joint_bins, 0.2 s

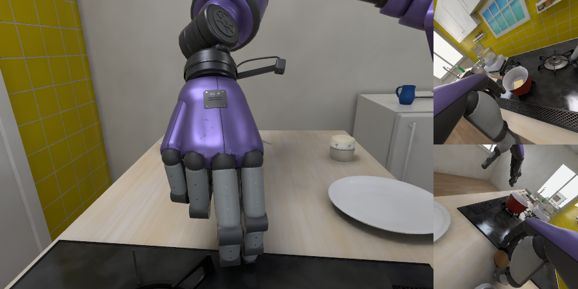R joints -49 124 34 99 140 -31 -49, 770 -430 29, 3 4 -100, 57 82 5, 72, tips 26 32 218, 41 130 219, 11 130 219, -17 71 104, -38 69 94. L joints 93 16 -75 103 54 -100 78, 760 -10 174, 0 0 -100, -100 0 0, 168, tips 26 19 216, 37 -182 218, 7 -183 219, -22 -184 213, -49 -181 180. Torso joints 406. Camera 1002 -155 301, -56 -76 -34, -80 60 -4

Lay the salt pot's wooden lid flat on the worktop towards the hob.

128 128 128 128 128 128 128 124 128 128 127 128 129 128 128 129 127 128 127 128 129 126 133 128 128 128 128 128 128 128 255 128 128 128 128 128 128 128 128 128 128 128 128 128 128 128 128
